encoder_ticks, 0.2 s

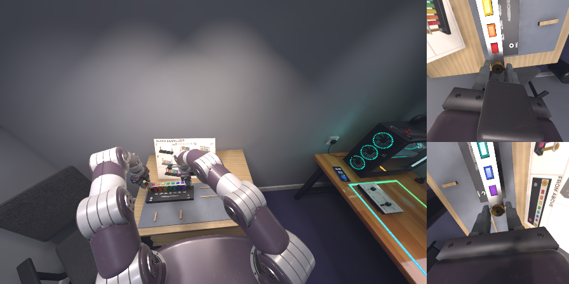R joints -34 67 15 50 -2 50 127, 503 106 143, -1 -3 -100, 100 -3 -1, 34. L joints 21 51 28 64 -1 36 -130, 505 365 143, 0 1 -100, -94 33 0, 34. Torso joints 900. Base. Camera 26 -4 930, 71 -6 -70, -9 -100 0
1659,2813,2216,2613,2031,2612,3490,34,2291,2633,2372,2774,2041,2458,565,34,900,0,0,2048

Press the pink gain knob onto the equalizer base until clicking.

1660,2767,2233,2649,2031,2594,3481,34,2291,2600,2377,2798,2039,2458,573,34,900,0,0,2048
